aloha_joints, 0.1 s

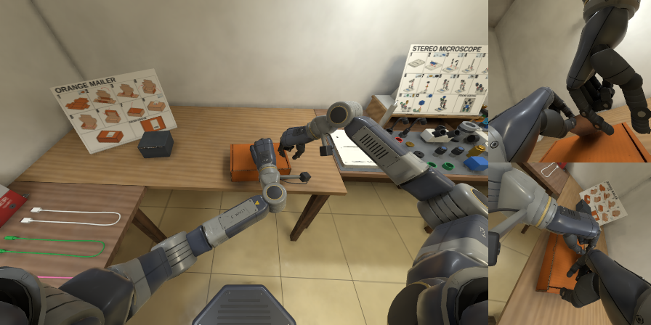R joints 46 74 -74 81 88 -70 -46, 563 -168 894, 15 -8 -98, 31 95 -3, 13, tips 15 27 125, 15 66 125, 6 44 74, -10 40 66, -21 39 60. L joints -17 34 -47 75 -65 -69 93, 600 -82 910, 83 -3 -55, -54 -23 -81, 0, tips 15 -42 124, 17 -52 125, 6 -45 63, -10 -43 56, -22 -42 51. Torso joints 500. Base. Head 0 48. Camera 113 -1 1360, 67 0 -75, 0 -100 0
[-0.292, 0.593, -0.821, 1.317, -1.136, -1.201, 1.626, 0.00, 0.015, -0.042, 0.124, 0.017, -0.052, 0.125, 0.006, -0.045, 0.063, -0.010, -0.043, 0.056, -0.022, -0.042, 0.051, 0.795, 1.295, -1.290, 1.413, 1.540, -1.228, -0.797, 0.13, 0.015, 0.027, 0.125, 0.015, 0.066, 0.125, 0.006, 0.044, 0.074, -0.010, 0.040, 0.066, -0.021, 0.039, 0.060, 0.500, 0.000, 0.000, 0.000, -0.001, 0.838]

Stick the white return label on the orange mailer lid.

[-0.293, 0.555, -0.839, 1.318, -1.169, -1.212, 1.660, 0.00, 0.018, -0.052, 0.120, 0.019, -0.038, 0.120, 0.006, -0.045, 0.063, -0.010, -0.043, 0.055, -0.022, -0.042, 0.050, 0.616, 1.329, -1.296, 1.207, 1.573, -1.202, -0.898, 0.14, 0.015, 0.027, 0.124, 0.015, 0.066, 0.125, 0.006, 0.044, 0.074, -0.010, 0.040, 0.066, -0.021, 0.039, 0.060, 0.500, 0.000, 0.000, 0.000, 0.001, 0.839]
